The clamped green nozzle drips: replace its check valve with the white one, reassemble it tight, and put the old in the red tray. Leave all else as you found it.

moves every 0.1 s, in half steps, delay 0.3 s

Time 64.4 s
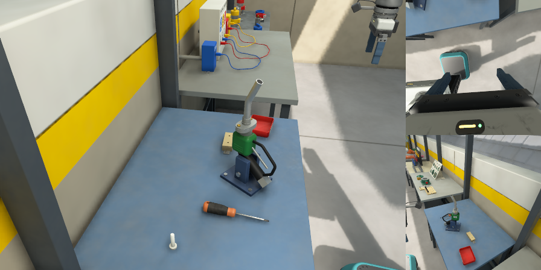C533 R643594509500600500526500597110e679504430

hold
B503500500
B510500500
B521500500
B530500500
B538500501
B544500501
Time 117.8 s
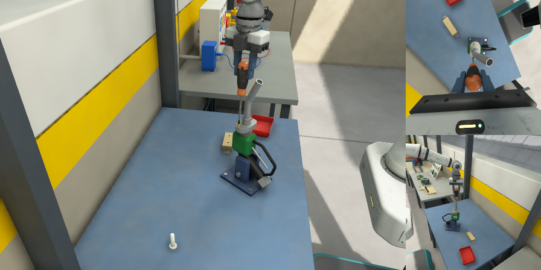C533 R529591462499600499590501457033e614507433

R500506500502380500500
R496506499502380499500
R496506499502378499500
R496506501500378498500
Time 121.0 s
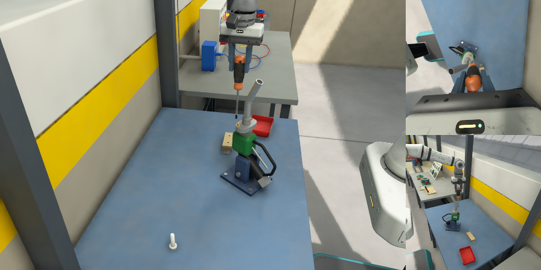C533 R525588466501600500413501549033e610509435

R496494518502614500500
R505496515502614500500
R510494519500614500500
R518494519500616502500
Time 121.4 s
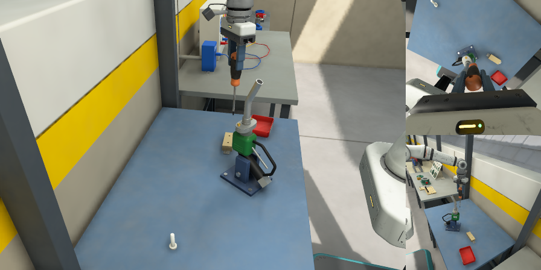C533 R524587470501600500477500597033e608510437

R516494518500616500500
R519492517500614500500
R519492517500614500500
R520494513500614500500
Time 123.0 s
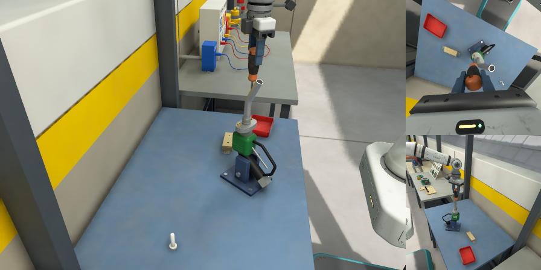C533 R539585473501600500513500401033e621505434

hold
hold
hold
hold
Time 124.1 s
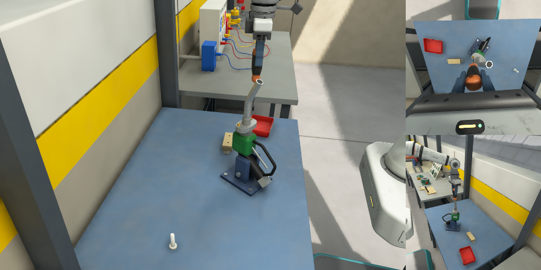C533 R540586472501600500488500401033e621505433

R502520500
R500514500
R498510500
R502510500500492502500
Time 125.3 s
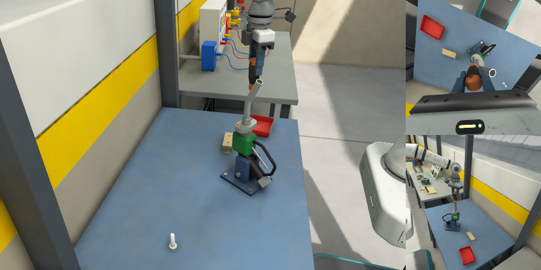C533 R539592472501600500543500410033e619506434

R498504500500404500500
R498506501498402500500
R498506501498402500500
R499506498500404500500
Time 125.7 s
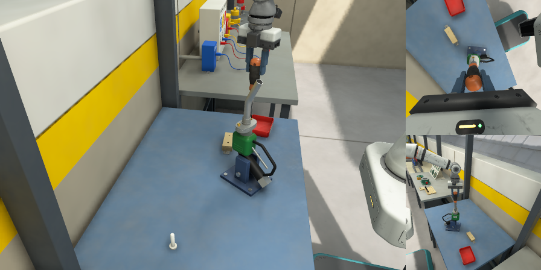C533 R539592472501600500590500457033e619506434

R499506498500404500500
R499506498500402500500
R498506501498402500500
R498506500498404500500
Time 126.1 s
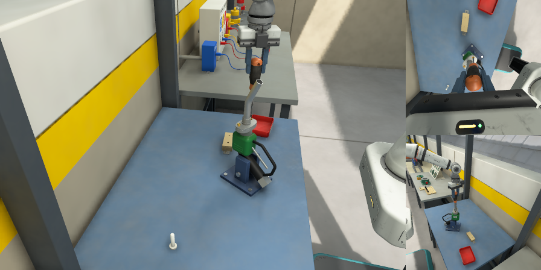C533 R539592472501600501597499525033e619506434

R498506500498404500500
R498504500498402500500
R498506500498402500500
R498506500498404500500
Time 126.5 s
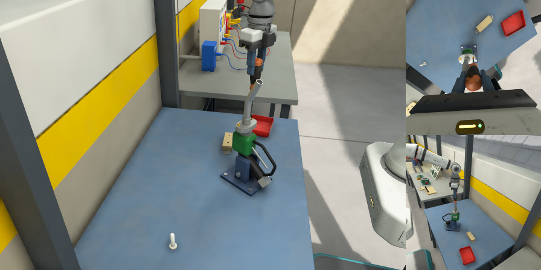C533 R539592472501600500559499581033e619506434

R502506499500404502500
R502504499500402502500
R500506498500402500500
R496506501499404498500
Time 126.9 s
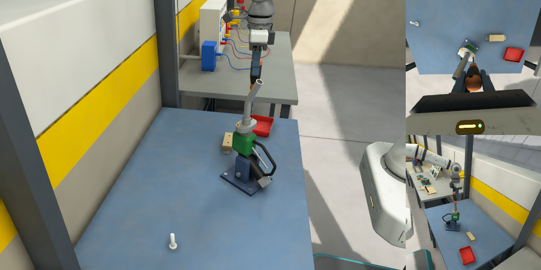C533 R539592472501600500494500600033e619506434

R496506499499404498500
R500506500498404500500
R502506499500402502500
R502506499500402502500
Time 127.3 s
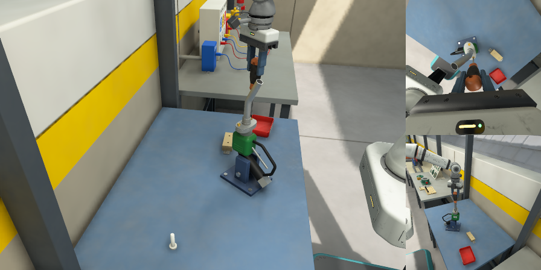C533 R539592472501600500432501573033e618506435

R500504498500402500500
R500506502498404500500
R500506502498404500500
R500506498500404500500
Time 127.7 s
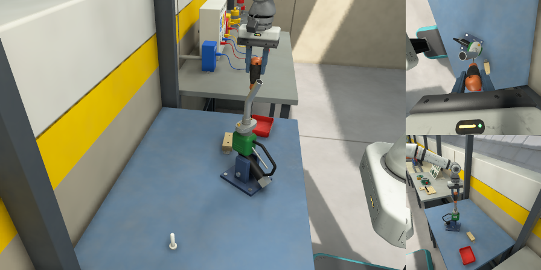C533 R539592472500600500401500513033e619506434

R500506500500402500500
R500504500500416500500
R500504502498452500500
R498506500500484500500
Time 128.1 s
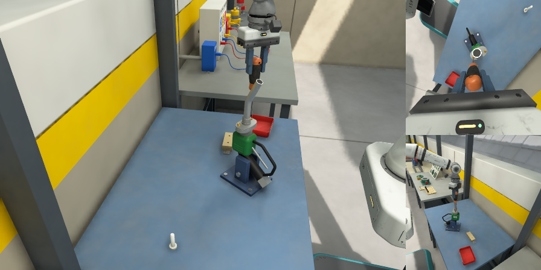C533 R539592472500600500415501448033e619506434

hold
hold
R500496500
R498490500500508500500
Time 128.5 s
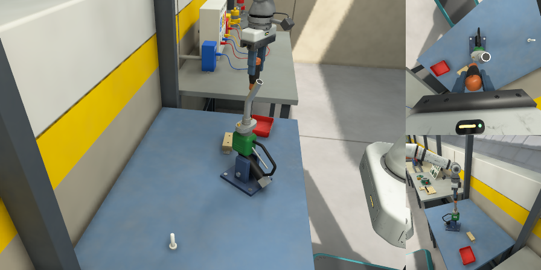C533 R539592472501600500434501425033e619506434

R498488500500548500500
R500494500500594500500
R500498502500618500500
R500500502500622500500
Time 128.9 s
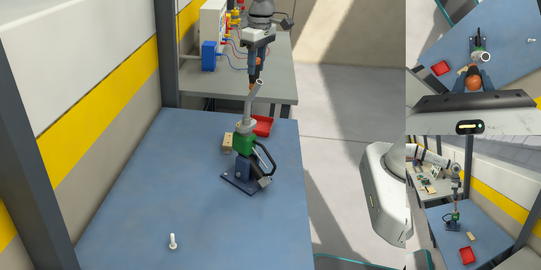C533 R539591472501600500430501428033e619506434

R500498498502622500500
R502498499502622500500
R500498500500622500500
R500500502500622500500
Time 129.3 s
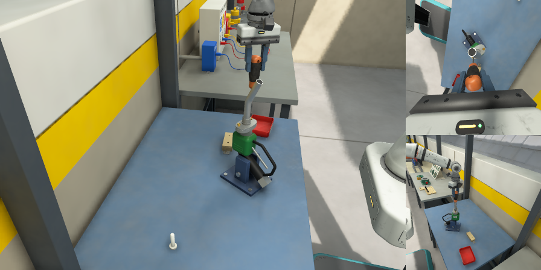C533 R539591472501600500400501503033e619506434

R500500502500624500500
R500500500500624500500
R500498500500622500500
R501500502500622500500
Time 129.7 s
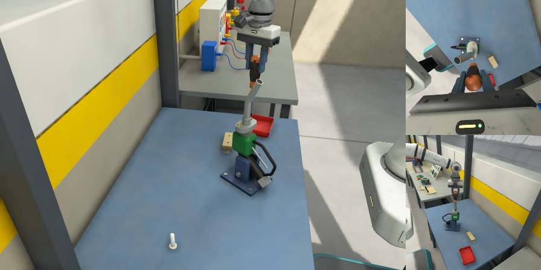C533 R539591472501600500438501579033e619506434

R500500498502622500500
R500500498502624500500
R500498500500624500500
R504498501500622502500
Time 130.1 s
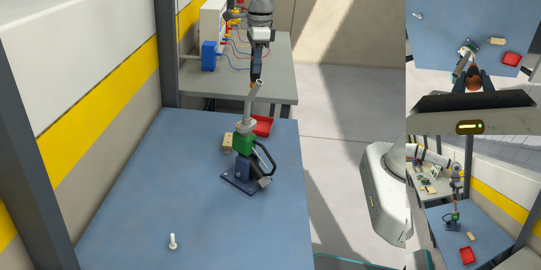C533 R539591472501600500521500598033e619506434

R504500501500622502500
R502500500500622500500
R500500500500624500500
R500500502500624500500
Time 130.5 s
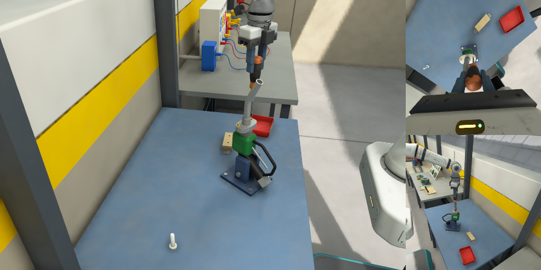C533 R539591472500600500589500546033e620506434

R500498500500622500500
R500498500500622500500
R499500496502622500500
R501500496502624500500
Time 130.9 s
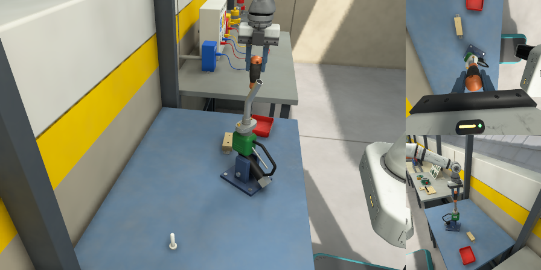C533 R539591472501600500592499460033e619506434

R500500500500624500500
R500502502500614500500
R500508502500574500500
R500512500500522500500
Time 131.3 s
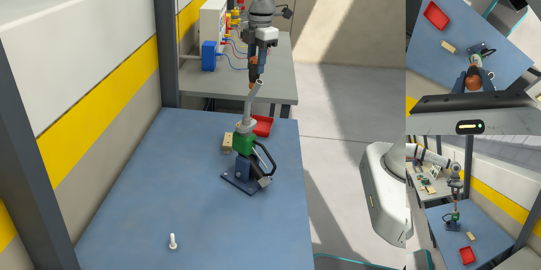C533 R539591472501600500528500404033e619506434

R500508500500456500500
R500506500500406500500
R500506500500382500500
R500506500500376500500
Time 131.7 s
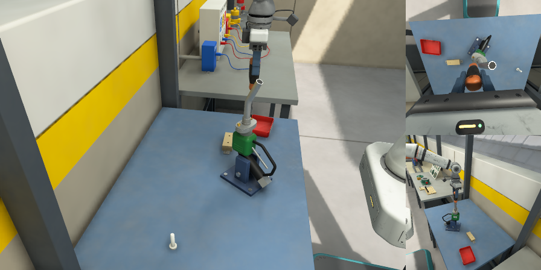C533 R539592472501600500489500401033e619506434

R500506500500374500500
R500506500500374500500
R500504500500376500500
R500504502498376500500
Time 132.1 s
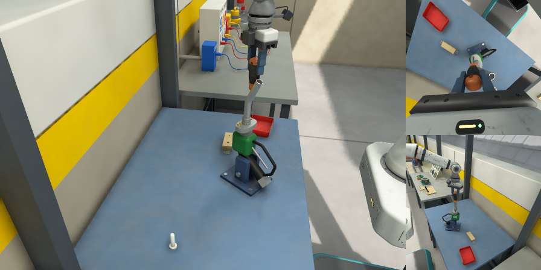C533 R539592472501600500565500424033e619506434

R499504504498374500500
R500504500500374500500
R498504500500376500500
R498504500500376500500
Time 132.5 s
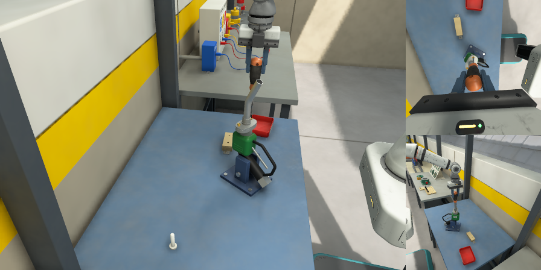C533 R539592472501600500600499502033e619506434

R500504500500374500500
R500504500500374500500
R498504500500376500500
R496504499500376498500
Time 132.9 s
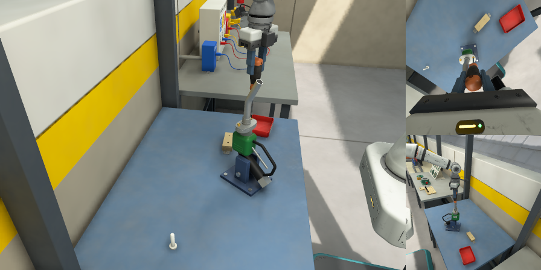C533 R539592472501600500562500579033e619506434

R500504500500376500500
R500504498500374500500
R500504498500374500500
R500504498500376500500
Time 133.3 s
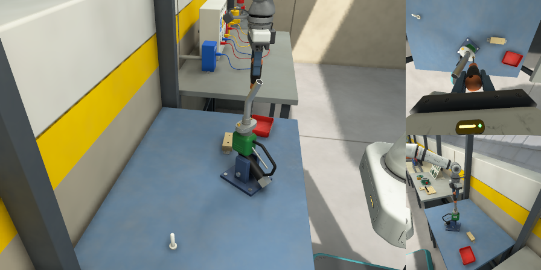C533 R539592472501600500479500598033e619506434

R500504502498376500500
R500504502498374500500
R500504498500374500500
R500504498500376500500
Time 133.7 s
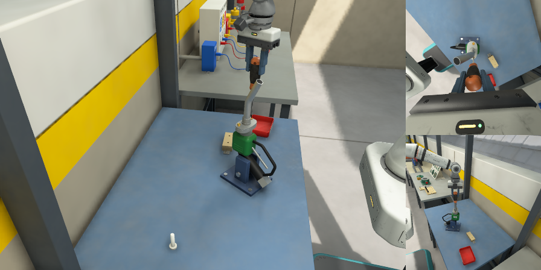C533 R539592472501600500411500546033e619506434

R500504498500376500500
R500504502498384500500
R500504498500424500500
R500504500500468500500
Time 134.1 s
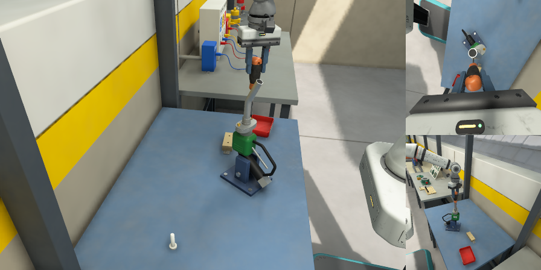C533 R539592472501600500408501461033e619506434

hold
hold
R500496500
R500490500500508500500
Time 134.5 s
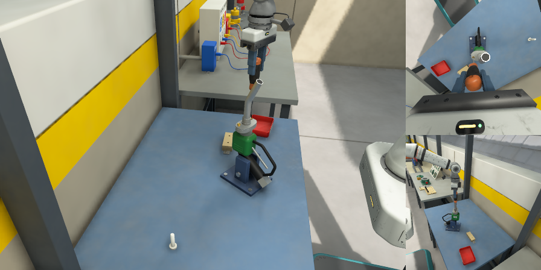C533 R539592472501600500434501425033e619506434

R498490500500548500500
R500494500500592500500
R500498500500616500500
R500500502500622500500
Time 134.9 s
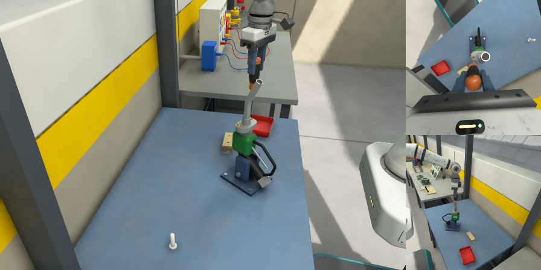C533 R539591472501600500430501429033e619506434

R500500502500624500500
R500500502500622500500
R500498498502622500500
R500498498502622500500
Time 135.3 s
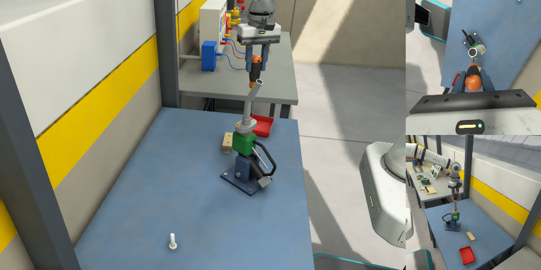C533 R539591472501600500400501503033e619506434

R500500500500624500500
R500500500500624500500
R500500500500622500500
R500498500500622500500
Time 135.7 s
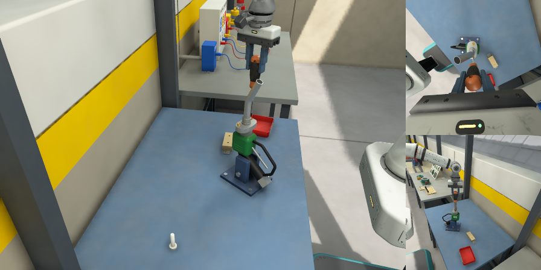C533 R539591472501600500438500578033e619506434

R500498502500622500500
R500500502500622500500
R500500498502622500500
R505500497501624502500
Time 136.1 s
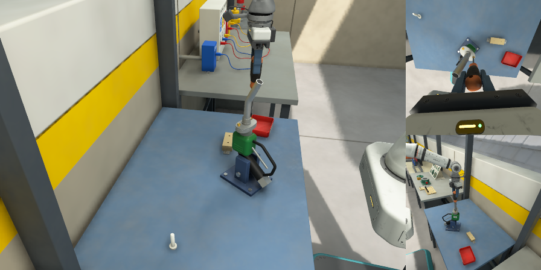C533 R539591472501600500521500598033e619506434

R504498501500624502500
R500498502500622500500
R500500500500622500500
R500500500500622500500
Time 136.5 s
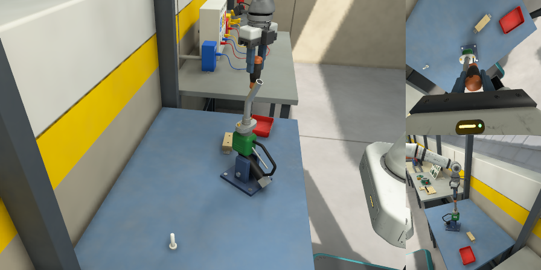C533 R539591472500600500589500546033e620506434

R504498501500624502500
R500498502500624500500
R500500500500622500500
R499500496502622500500
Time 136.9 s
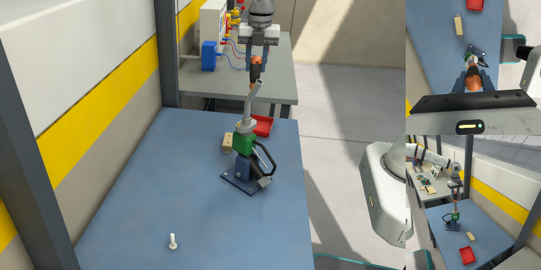C533 R539591472501600500592499461033e620506434

R501500496502622500500
R500502500500614500500
R500508500500574500500
R500512502500522500500
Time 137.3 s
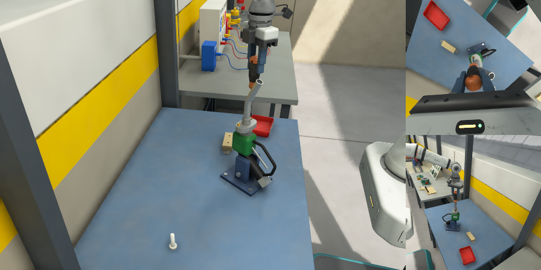C533 R539591472501600500528500404033e620506434

R500508500500458500500
R502508500500406500500
R502508500500380500500
R502508500500376500500
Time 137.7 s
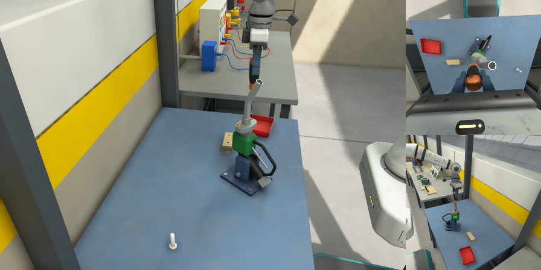C533 R539592472501600500490500401033e619506434

R498508500500376498500
R498508500500374498500
R498508500500374498500
R499506504498376500500
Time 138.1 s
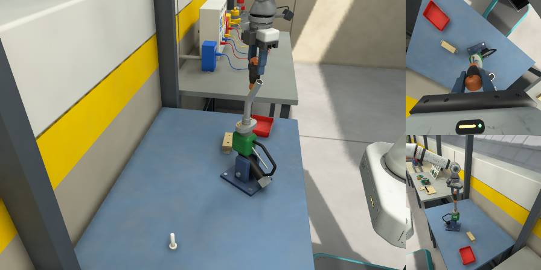C533 R539592472500600500566500425033e620506434

R501506504498376500500
R501506502500374500500
R500506498502374500500
R499506498502376499500
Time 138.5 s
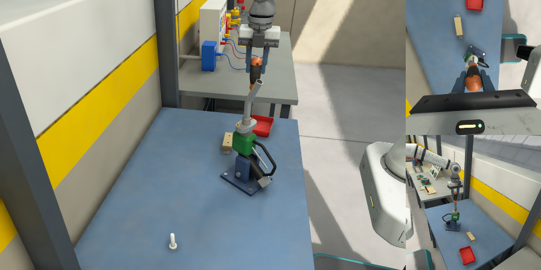C533 R539592472500600500600500503033e619506434

R498506501500376498500
R498506500500374498500
R500506500500374500500
R500506500500374500500
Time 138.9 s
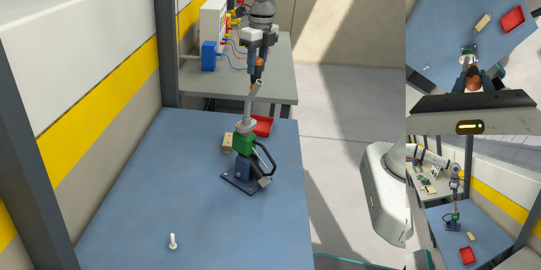C533 R539592472500600500562500579033e619506434

R500506500500376500500
R496506499500376498500
R500506500500376500500
R500506500500374500500
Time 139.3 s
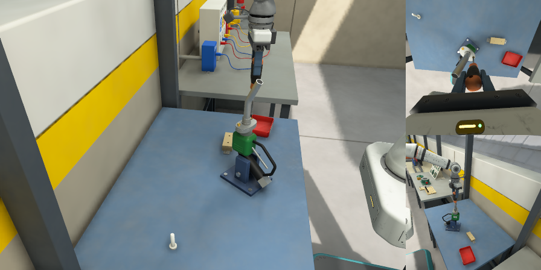C533 R539592472500600500478500598033e619506434

R500506498500374500500
R500506500500374500500
R498506501499376498500
R500506502498376500500
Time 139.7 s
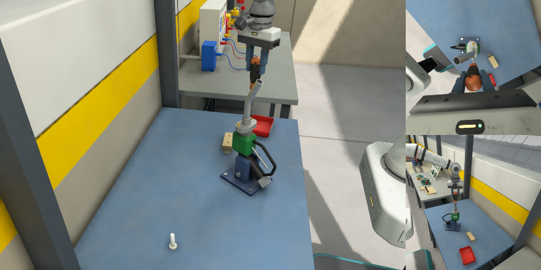C533 R539592472500600500411500545033e619506434

R500506498500374500500
R500506498500382500500
R500506500500424500500
hold
